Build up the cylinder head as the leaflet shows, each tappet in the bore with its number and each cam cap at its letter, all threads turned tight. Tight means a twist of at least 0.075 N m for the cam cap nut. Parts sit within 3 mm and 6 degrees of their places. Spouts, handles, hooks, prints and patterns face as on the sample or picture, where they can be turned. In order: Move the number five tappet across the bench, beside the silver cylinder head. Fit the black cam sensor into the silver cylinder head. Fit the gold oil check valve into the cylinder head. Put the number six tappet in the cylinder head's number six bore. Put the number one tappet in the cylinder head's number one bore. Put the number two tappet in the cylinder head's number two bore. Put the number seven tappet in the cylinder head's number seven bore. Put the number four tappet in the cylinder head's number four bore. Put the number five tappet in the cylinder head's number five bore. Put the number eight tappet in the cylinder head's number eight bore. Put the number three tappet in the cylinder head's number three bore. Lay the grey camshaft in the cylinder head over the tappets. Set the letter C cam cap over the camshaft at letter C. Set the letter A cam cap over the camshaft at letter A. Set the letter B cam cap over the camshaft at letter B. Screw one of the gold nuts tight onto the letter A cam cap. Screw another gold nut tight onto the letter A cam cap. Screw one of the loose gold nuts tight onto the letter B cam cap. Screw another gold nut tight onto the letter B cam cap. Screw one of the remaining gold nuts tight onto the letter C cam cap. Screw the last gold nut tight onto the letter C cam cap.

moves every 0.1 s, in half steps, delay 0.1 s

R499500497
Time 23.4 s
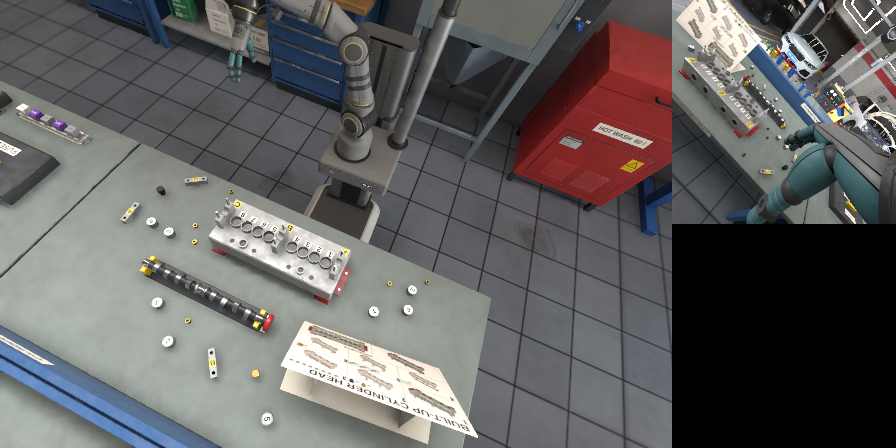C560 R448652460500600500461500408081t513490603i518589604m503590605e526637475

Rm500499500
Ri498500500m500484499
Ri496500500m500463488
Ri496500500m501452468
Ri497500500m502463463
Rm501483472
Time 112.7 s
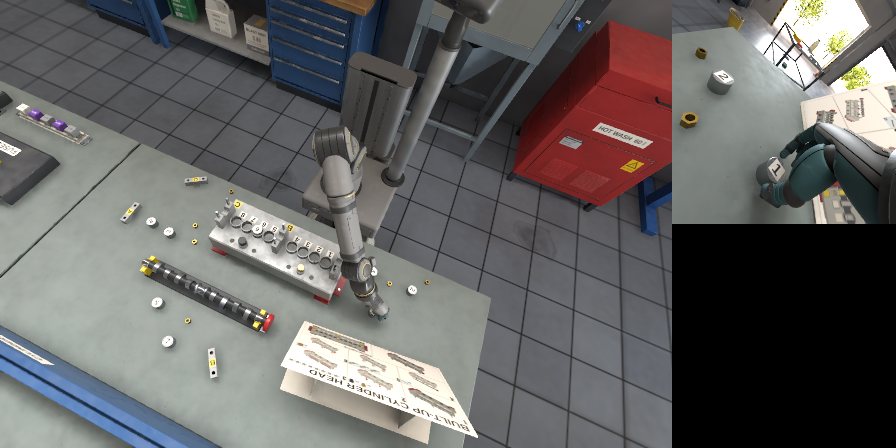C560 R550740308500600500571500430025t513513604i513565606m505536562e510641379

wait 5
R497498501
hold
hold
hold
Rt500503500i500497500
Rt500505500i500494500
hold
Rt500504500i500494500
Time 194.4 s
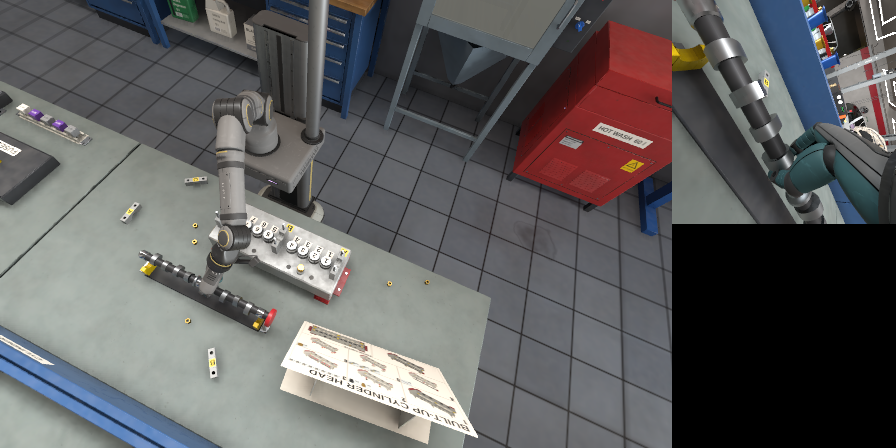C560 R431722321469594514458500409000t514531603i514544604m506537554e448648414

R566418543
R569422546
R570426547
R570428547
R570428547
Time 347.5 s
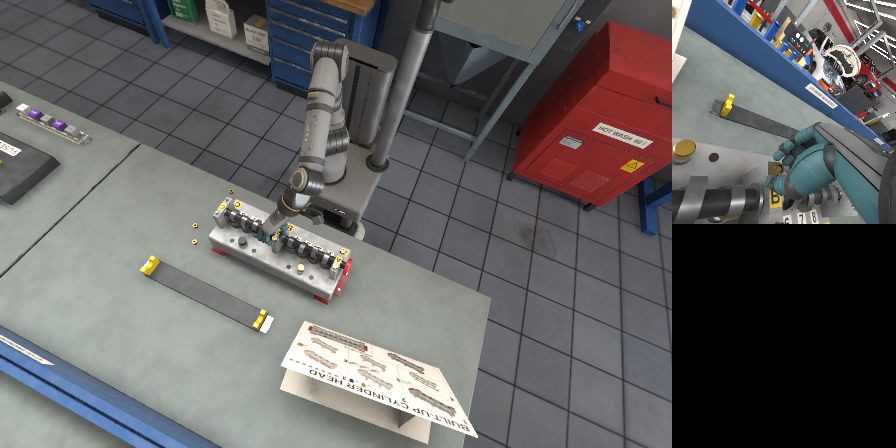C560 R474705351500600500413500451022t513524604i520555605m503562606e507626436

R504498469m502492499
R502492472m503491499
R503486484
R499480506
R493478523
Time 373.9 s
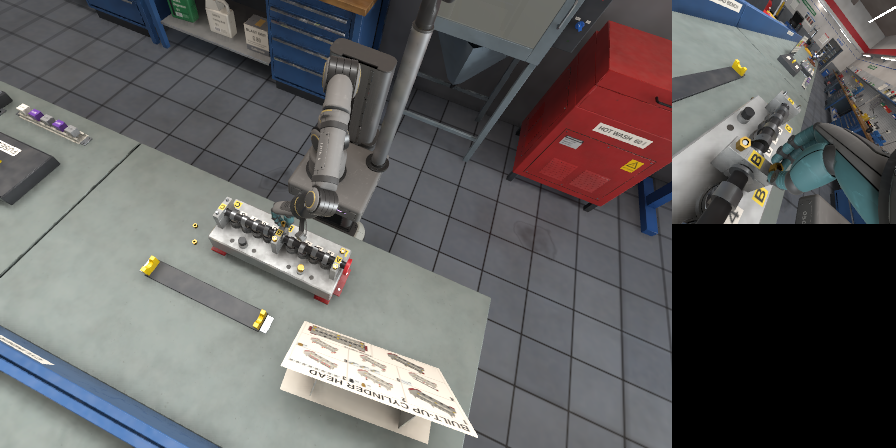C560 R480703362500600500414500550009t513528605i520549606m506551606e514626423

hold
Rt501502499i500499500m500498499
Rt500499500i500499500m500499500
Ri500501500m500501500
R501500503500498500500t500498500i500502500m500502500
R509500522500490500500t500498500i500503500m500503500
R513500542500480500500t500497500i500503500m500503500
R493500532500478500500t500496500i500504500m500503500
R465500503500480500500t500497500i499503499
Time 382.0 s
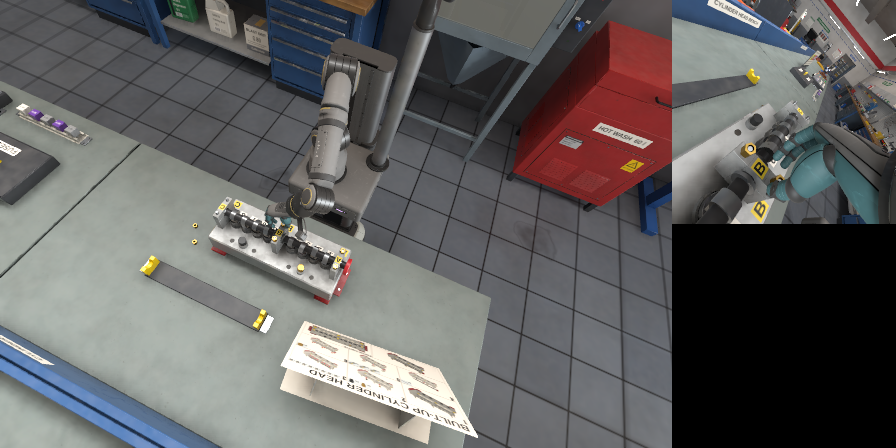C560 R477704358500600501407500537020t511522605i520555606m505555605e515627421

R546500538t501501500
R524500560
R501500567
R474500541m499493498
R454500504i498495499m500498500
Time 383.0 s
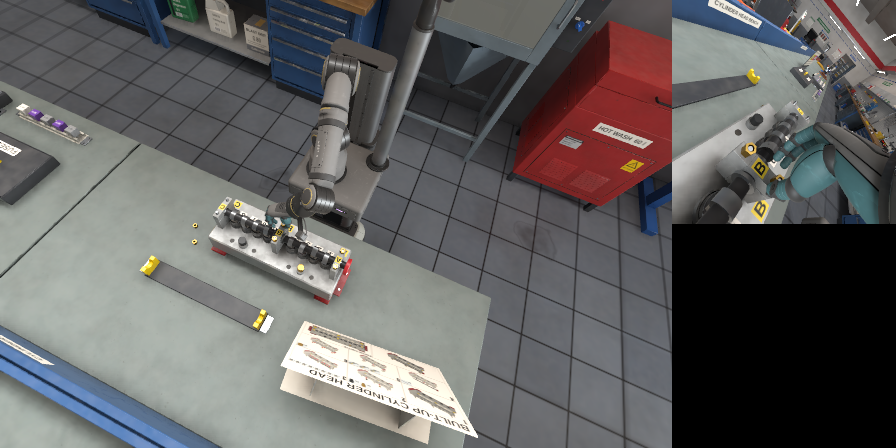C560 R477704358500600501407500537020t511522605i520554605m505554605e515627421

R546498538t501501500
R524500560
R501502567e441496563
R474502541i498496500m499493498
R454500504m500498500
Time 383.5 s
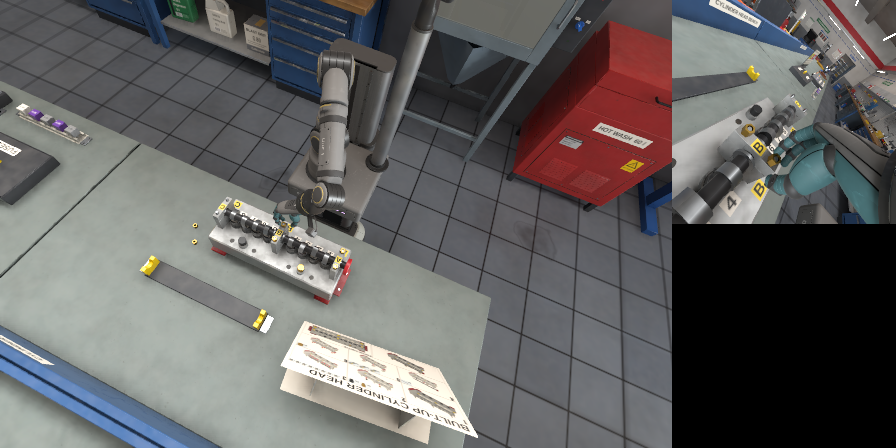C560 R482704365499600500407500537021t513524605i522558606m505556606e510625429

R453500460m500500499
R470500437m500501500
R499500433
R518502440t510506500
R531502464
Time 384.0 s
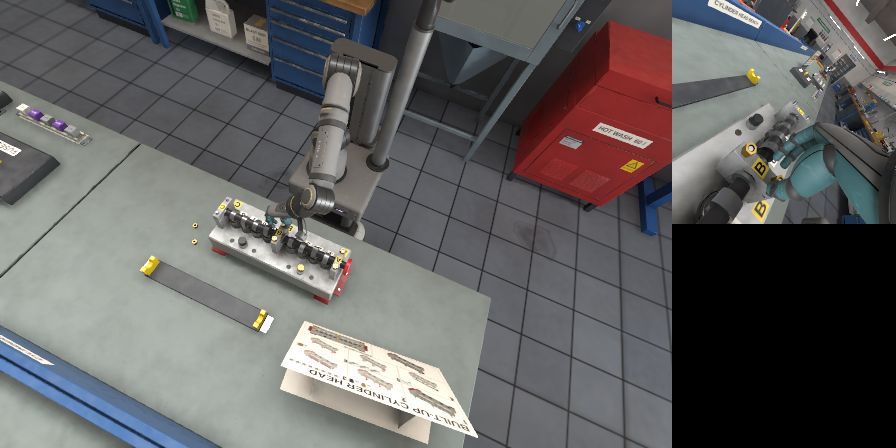C560 R477704358500600501407500538020t511522605i520554606m505555605e517627420

R530500483t501501500
R522500500t499500500
R513500511
R507500519
R503500521
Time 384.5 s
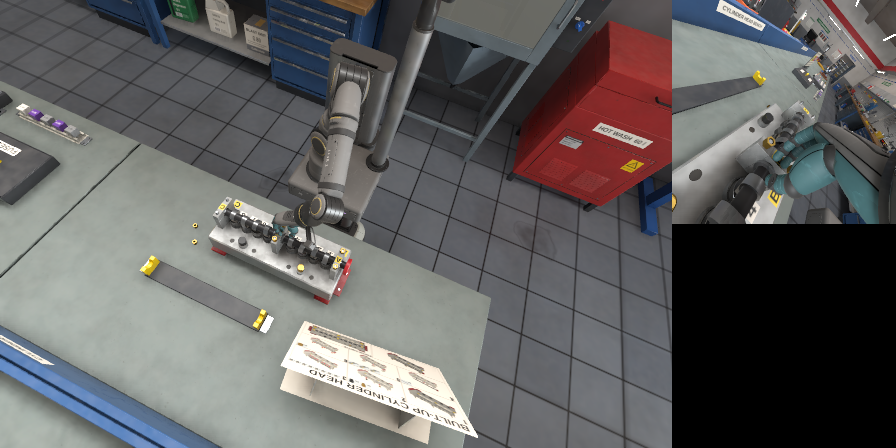C560 R482705355500600500407500537018t513524605i520554606m505555605e518627420

R500500522
R499500524
R496500527
R493500528
R491500529
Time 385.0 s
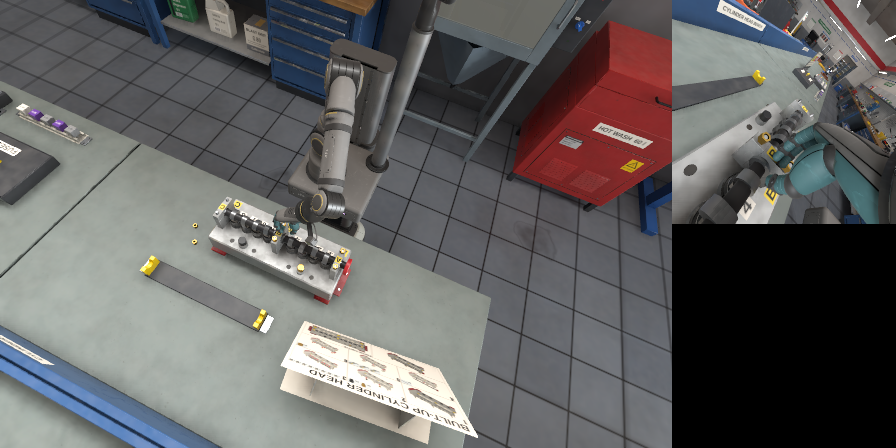C560 R482705357500600499407500536017t513524605i520554606m507553605e515626423

R489498528m497503501
R486498529
R486498529m496505502
Rm496507502
Rm496509502
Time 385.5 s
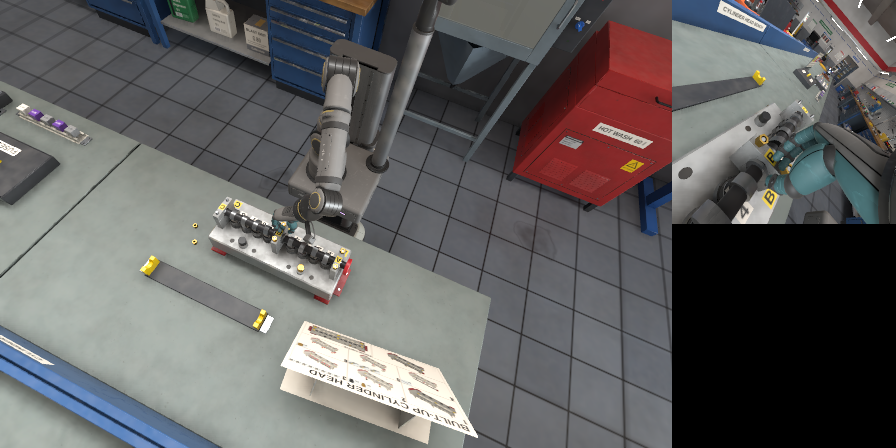C560 R480705358500600499406500535015t513524605i520554606m507549604e513626425

Rm496511502
Rm496512503
Rm496513503
Rm496514503
R491498527m495515503
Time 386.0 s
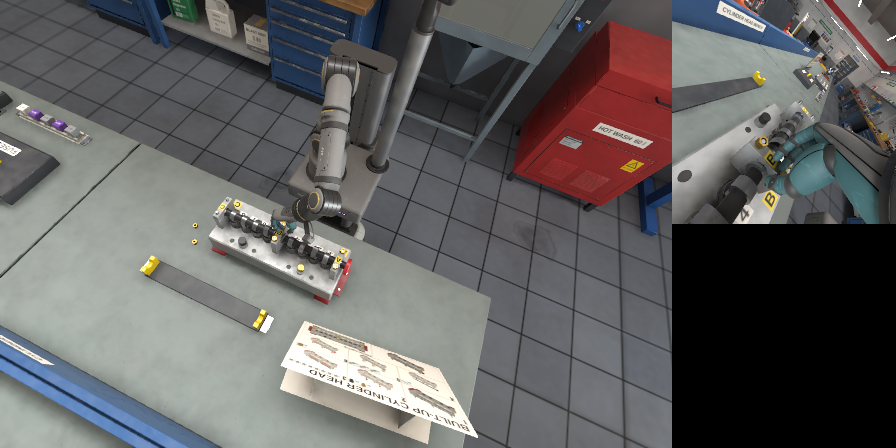C560 R480705357500600498407501536015t513524605i520554606m506549604e513626425

R481498517m495516503
R475494510m494517503
R481490507m495516503
R497484492m501497500
R509482504m504491499
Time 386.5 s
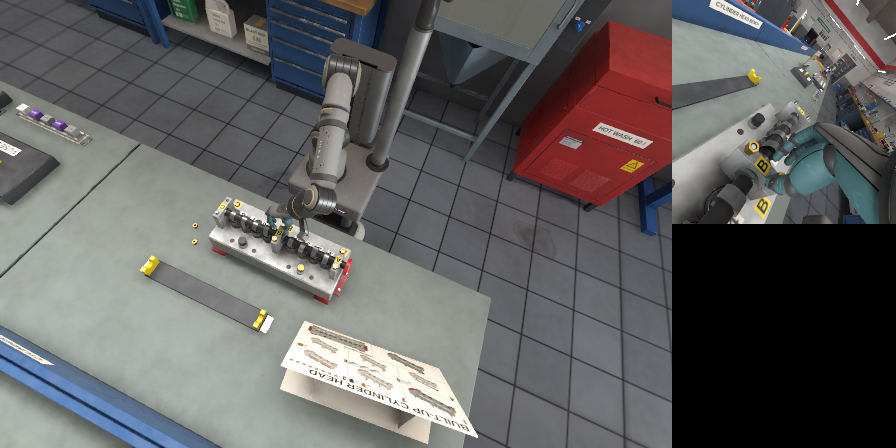C560 R477704360500600500407500537023t513524605i520554606m501565607e514626423

R515478520m504490499
R517480533
R514486531
R508492520
R503498508
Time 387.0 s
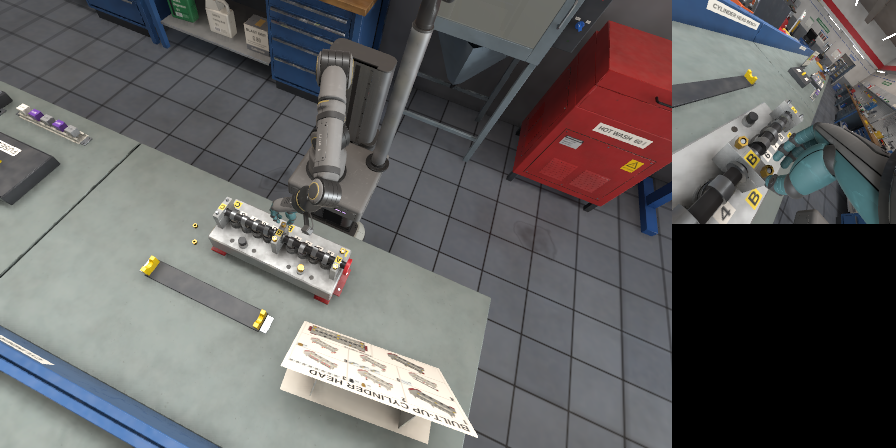C560 R481700364500600500407500537018t513524605i520554606m505555606e508626430

hold
hold
hold
R488480497t500497500i500503500m501503500
R474464490500498500500
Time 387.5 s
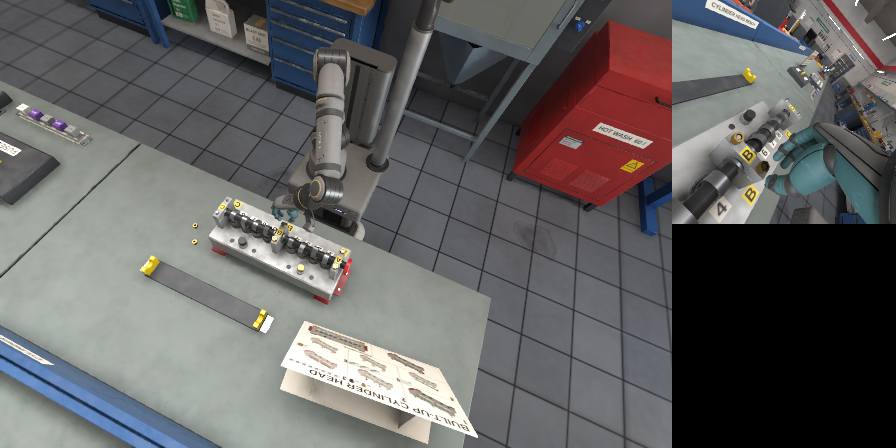C560 R481699364500600500407500537019t513523605i520555606m505555606e508626430

R439462475500494500500
R406474464500490500500
R383488457500484500500
R371496458500476500500
R369504468500468500500
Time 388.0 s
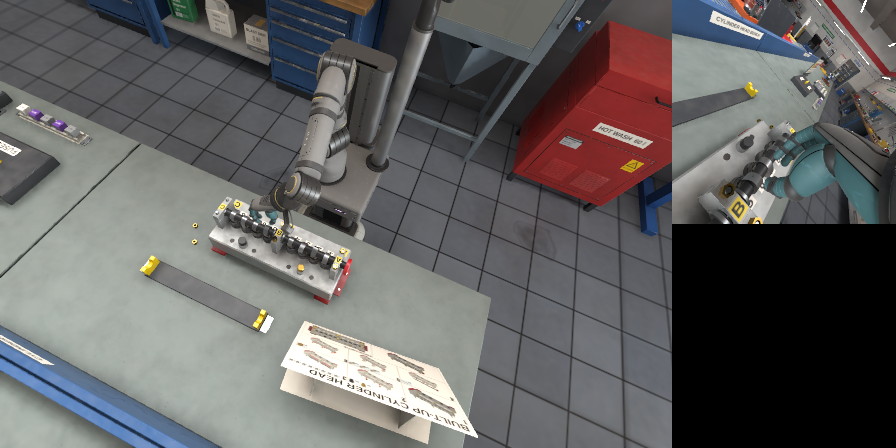C560 R465694358500600500405500531024t512521605i520557606m506558606e511626426

R373506479499460502500e514510453
R386508492499456502500
R400506501497452501500
R415506510497452501500
R426506515497452501500
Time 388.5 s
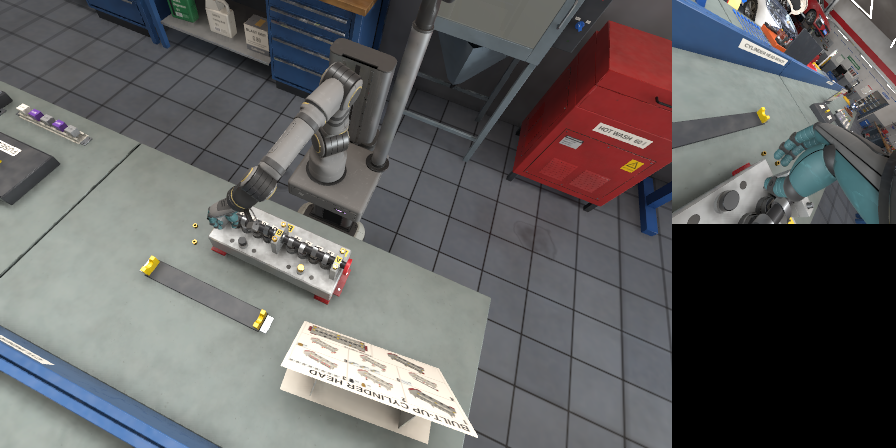C560 R439695355501600500400501498024t512521605i520557606m506558606e512628417

R435506520499452502500
R441506521500452500500
R444506524500452500500
R448506526500452500500
R451510528499452502500
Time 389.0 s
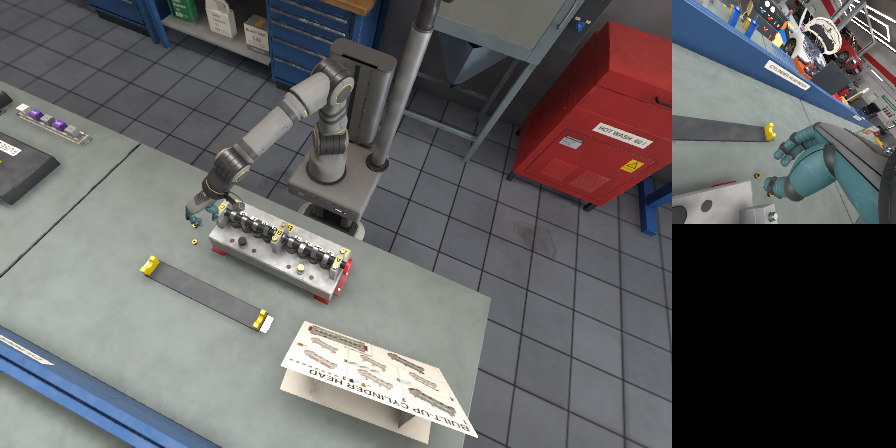C560 R427697359501600500406501466024t512521605i520557606m506558606e508627419

R455514529499452502500
R457524530500452500500
R458536531500452500500
R458552531500452500500
R460564532499452502500
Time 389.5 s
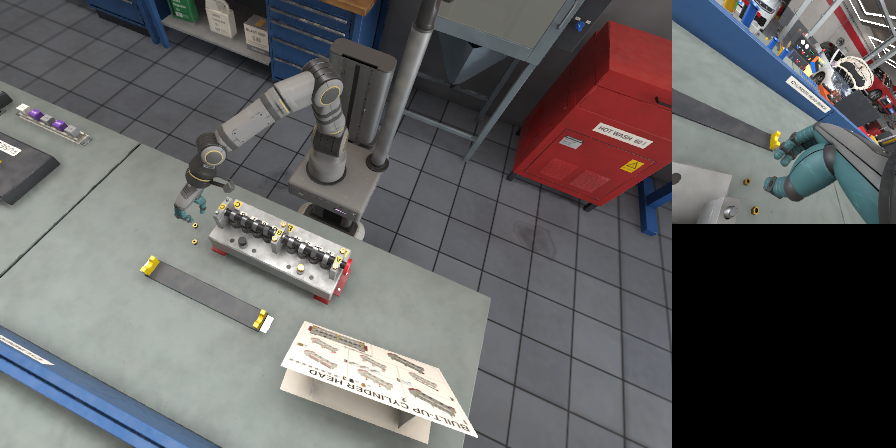C560 R417703366501600500426501433024t512521605i520557606m506558606e500629418

R462574533499452502500
R464580534500452500500
R464586534500452500500
R464590534500452500500
R465592532497452501500
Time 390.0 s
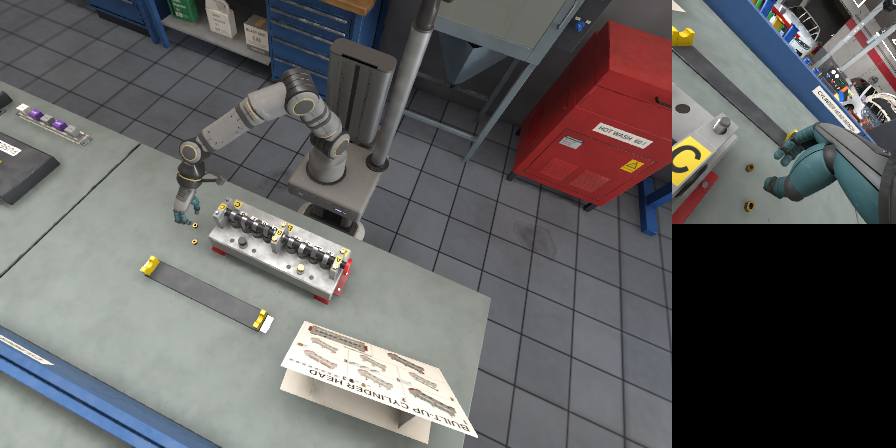C560 R409720373500600501454501411024t512521605i520557606m506558606e484635414

R467590531497456501500
R474576527500462500500
R481560522500472500500
R490534511500482500500
R496516505
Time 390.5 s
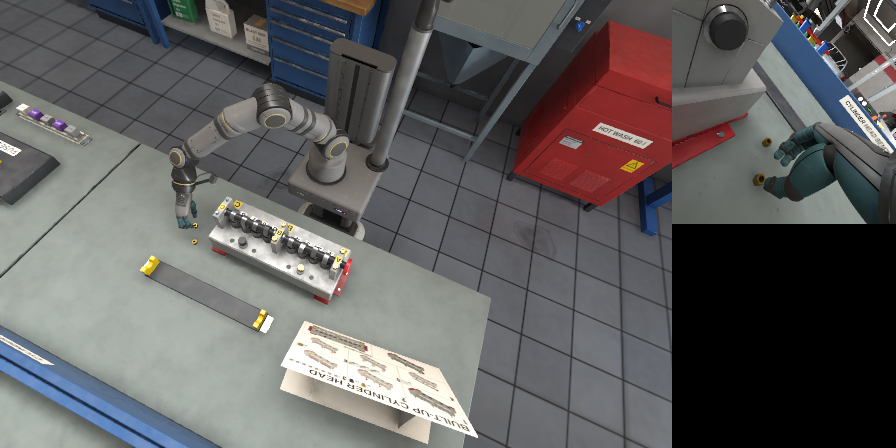C560 R404735378500600500478500403024t512521605i520557606m506558606e472644413

hold
hold
hold
R500514500502492501500
R500530500502486501500
R500542500500486500500
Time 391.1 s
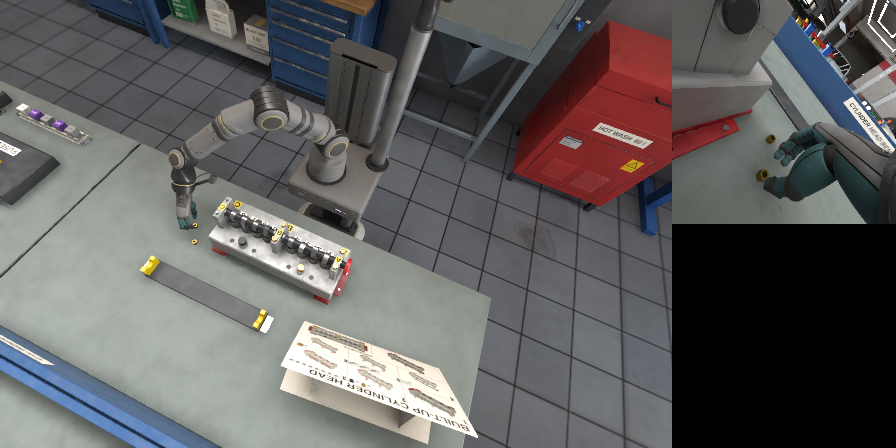C560 R403738379500600500483500401024t512521605i520557606m506558606e469647413

R500540500e482524491
R500526500
R500512500
hold
hold
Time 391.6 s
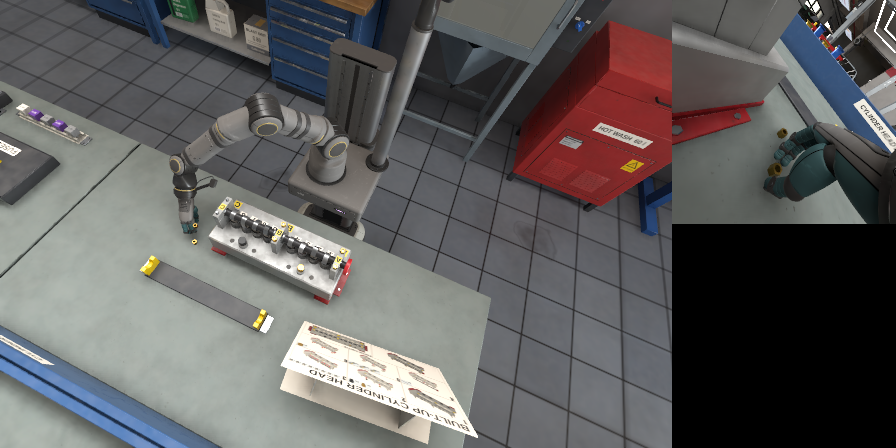C560 R403744379500600500487500401024t512521605i520557606m506558606e466650412

hold
Rt500507500i500494500m500494500
hold
Rt500507500i500493500m500494500
Rt500506499i500493499m500494499
Rt500506500i500493500m500494500
Rt500501500i500498500m500494500
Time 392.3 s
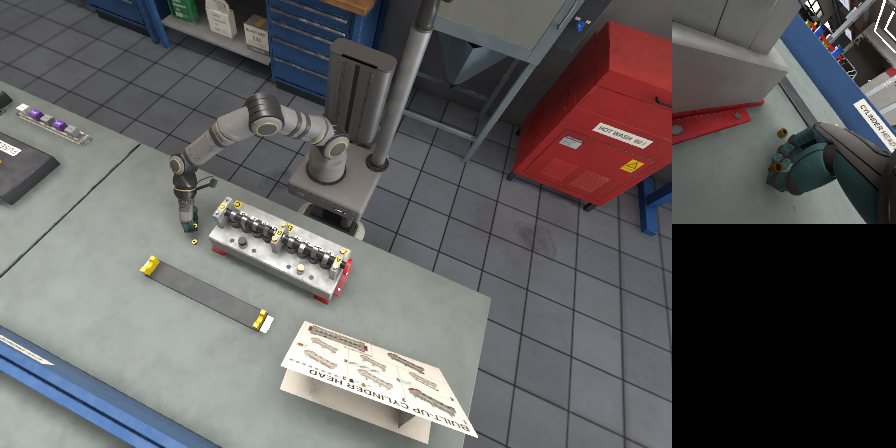C560 R403744379500600500487500401009t512528605i520550606m506550606e466650412

Rt501503499i499498499m499499499
Rt501506497i499497498m499499498
Rt501507498
Rt501508499i499495499m500498500
Rt501506499
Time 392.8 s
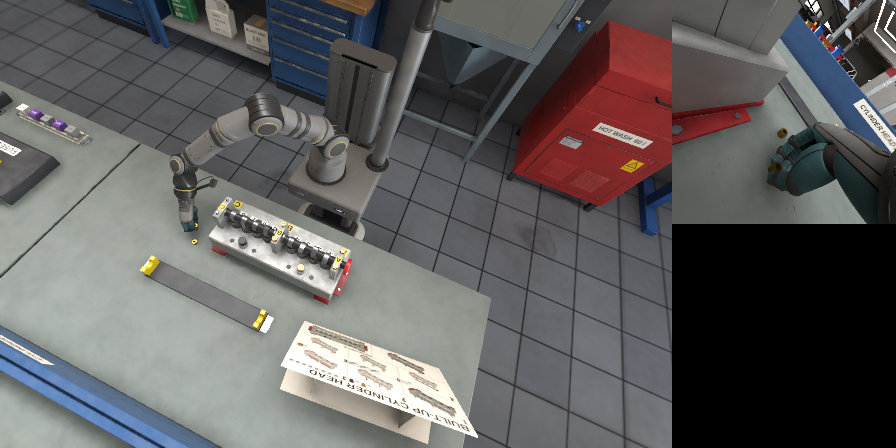C560 R403744379500600500487500401008t512529604i520549606m505548605e466650412

hold
hold
R500496500
R502480501
R506458501
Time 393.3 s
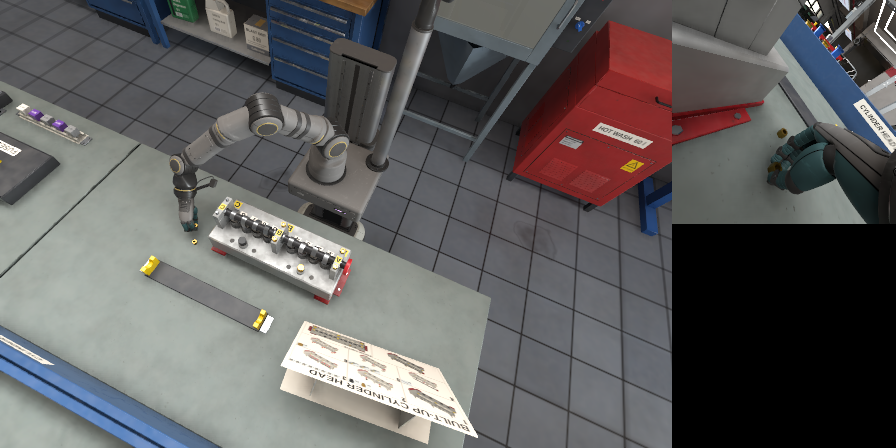C560 R403743379500600500486500401007t512529605i520549606m505548606e466650412

R520430501
R535410501
R547396503
R554392504500502500500
R556392505
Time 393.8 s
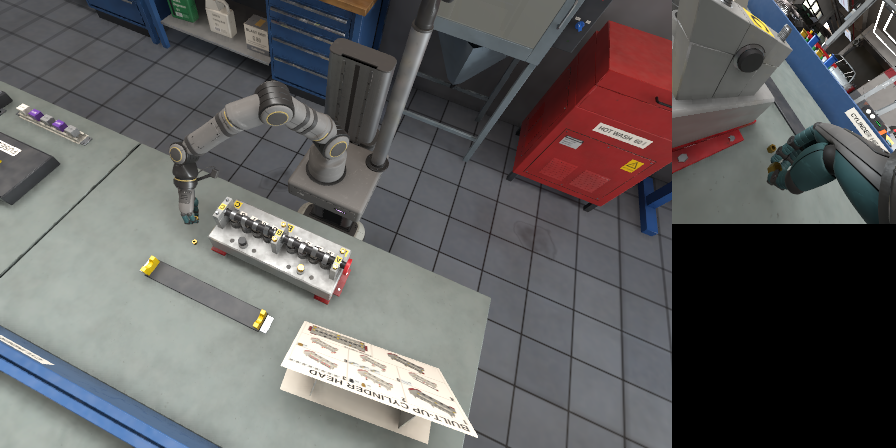C560 R409727379500600500486500401007t512529605i520549606m505548606e478638416

R557392505
R562394505501502498500
R565400507
R575420505501502498500
R581444506500502500500
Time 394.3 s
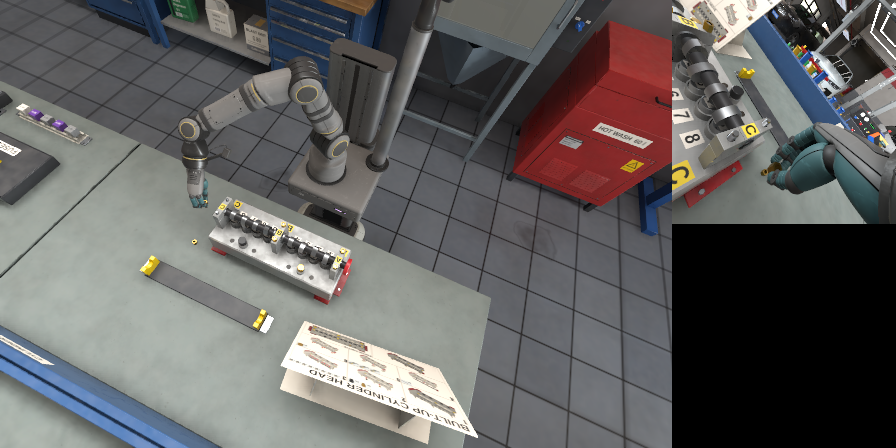C560 R423704381500600500485500401007t512529605i520549606m505548606e496628425

R575474505500504500500
R560496504
R537506502
hold
hold
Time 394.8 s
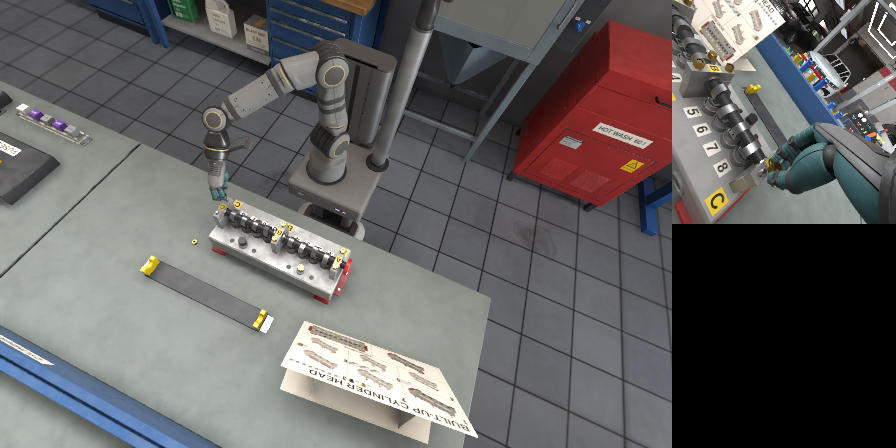C560 R436700382499600500483500402007t512529605i520549606m505548606e507625433

R498500499
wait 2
R497504501
R497508501
R497512501t500506498i499494498
R498512499
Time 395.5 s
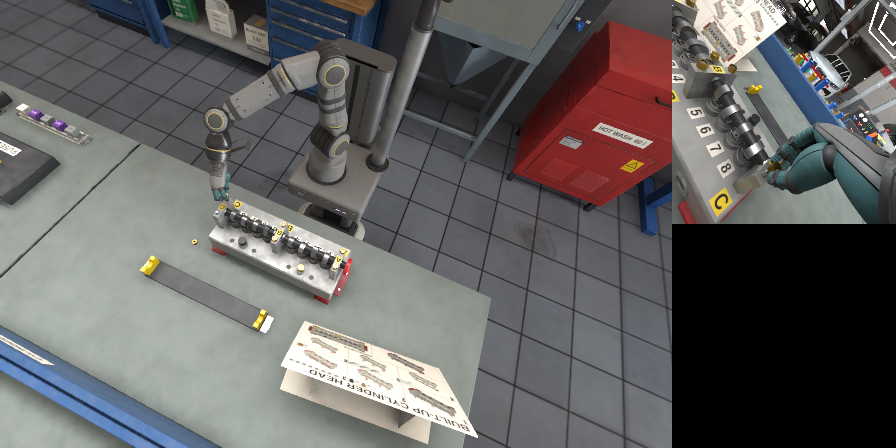C560 R436701382500600500483500401007t512529605i520549606m505548606e506626433

R498512499
R498512499
hold
hold
R500502500
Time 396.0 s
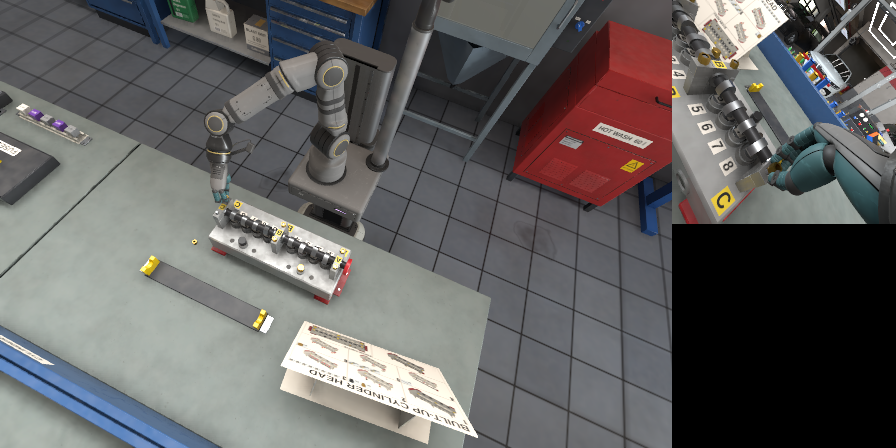C560 R436703382500600500483500401007t511529605i521548606m505548606e505626432

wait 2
Rt501505499i499496499
Rt501502500i500499500m500499500
Rt500499500i500501500m500501500
R496500500t500498500i500501500m500502500
R476500504500506500500t500498500i500502500m500502500
R460502505500512500500t500497500i500502500m500503500
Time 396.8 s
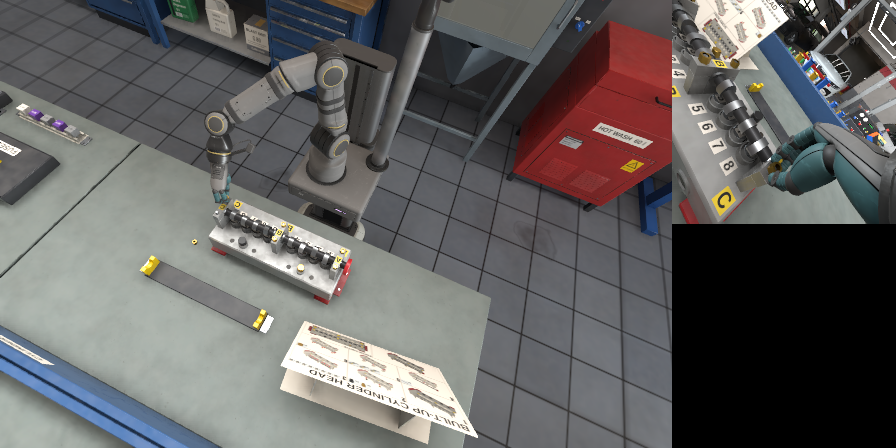C560 R436703382500600500483500402010t511527605i521550606m505549606e505626432

R472500489500512500500t500495500i500506499m500506500
R504500469t501497500i499504499
R543500465i499503499m500503499
R564500482
R559500511t503501500i500499500
